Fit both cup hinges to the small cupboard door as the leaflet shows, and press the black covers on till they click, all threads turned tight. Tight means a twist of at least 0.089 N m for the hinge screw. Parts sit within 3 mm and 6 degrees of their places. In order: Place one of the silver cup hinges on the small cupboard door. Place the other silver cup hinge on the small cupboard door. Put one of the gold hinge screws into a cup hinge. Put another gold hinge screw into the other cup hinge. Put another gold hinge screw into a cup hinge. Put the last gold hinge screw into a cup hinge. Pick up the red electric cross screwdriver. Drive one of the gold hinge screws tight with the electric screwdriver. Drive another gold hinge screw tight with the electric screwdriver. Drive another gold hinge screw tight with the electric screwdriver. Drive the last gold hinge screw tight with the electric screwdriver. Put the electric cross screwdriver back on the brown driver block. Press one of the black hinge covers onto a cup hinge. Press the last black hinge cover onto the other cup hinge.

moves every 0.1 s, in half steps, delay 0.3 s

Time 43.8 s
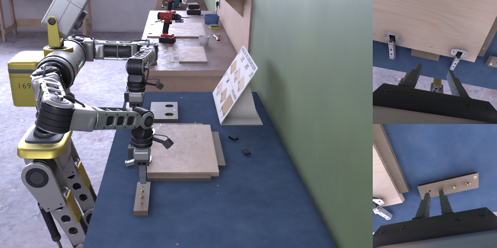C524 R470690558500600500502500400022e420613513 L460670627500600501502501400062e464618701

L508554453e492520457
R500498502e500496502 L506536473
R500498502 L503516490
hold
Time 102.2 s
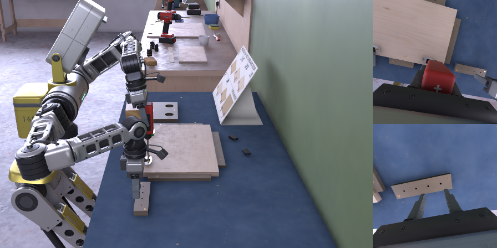C524 R467690542500600500505500400045e403645509 L471657602522598501502500400042e448605673

hold
L500506500
L500514500
L500516500
L502518500
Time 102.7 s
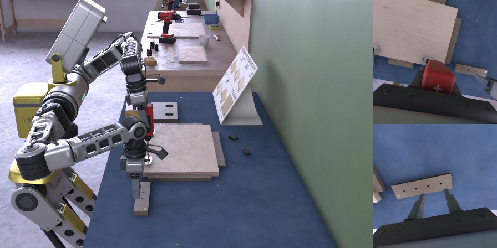C524 R467690542500600500505500400045e403645509 L471658602521598501503500400042e448605673

L502520498
hold
hold
L502520500
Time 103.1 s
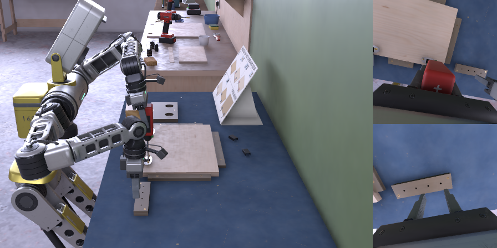C524 R467690542500600499505499400045e403645509 L471658602521598500503500400042e448605673

L502520500
L502520500
L502520498
L502520498
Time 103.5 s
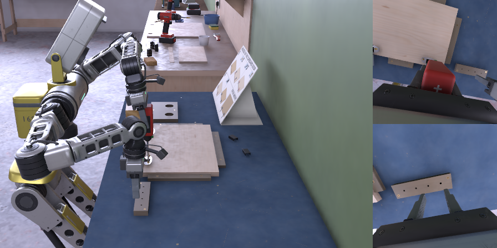C524 R467690542500600499505499400045e403645509 L470659602522598501503500400042e448605673

L502520500
L502520500
L502520500
L502520498
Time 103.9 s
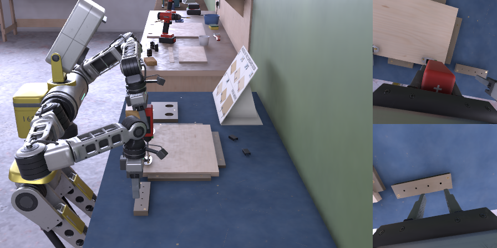C524 R467690542500600499505499400045e403645509 L470659602522598501503500400042e449606673

L502520498
L502520500
L502520500
L502520500
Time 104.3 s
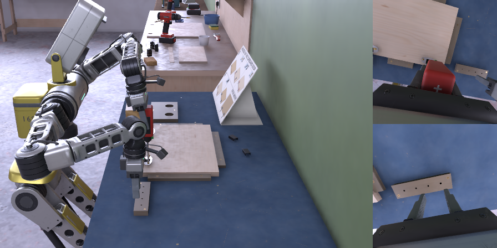C524 R467690542500600499505499400045e403645509 L471660602522598501503500400042e449606673

hold
L502520498
hold
L502520500
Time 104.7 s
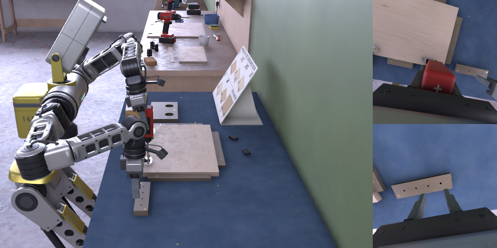C524 R467690542500600499505499400045e403645509 L471660602522598501503500400042e449606673

L502520500
hold
hold
hold
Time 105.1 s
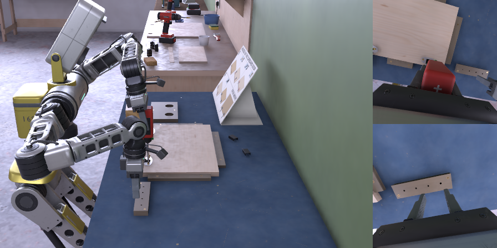C524 R467690542500600499505499400045e403645509 L470660602522598501503500400042e449606673

hold
hold
hold
hold
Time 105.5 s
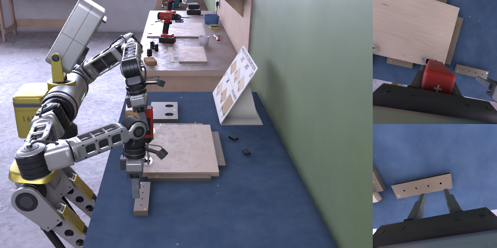C524 R467690542500600499505499400045e403645509 L471660602521598501504500400042e449606673

hold
L500512498500500498500
L500502498500494498500
L502490498500494500500
L502474500500496500500e490486497
